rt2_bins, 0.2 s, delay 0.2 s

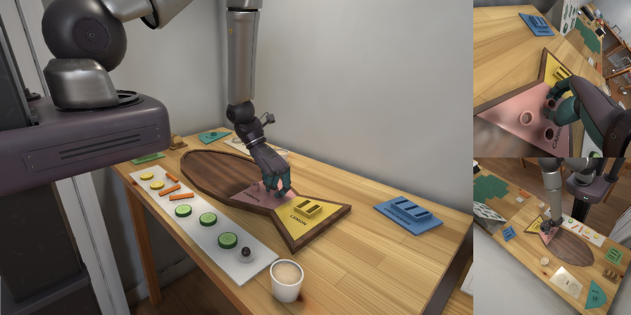R 427 -83 35, 2 5 -100, 11 -99 -4, 19, tips 15 30 124, 24 64 125, 6 63 124, -10 43 56, -22 42 51. Base. Camera -48 -497 413, 58 70 -40, 76 -65 -2

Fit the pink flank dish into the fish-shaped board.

0 130 132 141 128 128 130 166 128 123 128 128 132 128 128 132 128 128 127 130 127 129 129 128 128 128
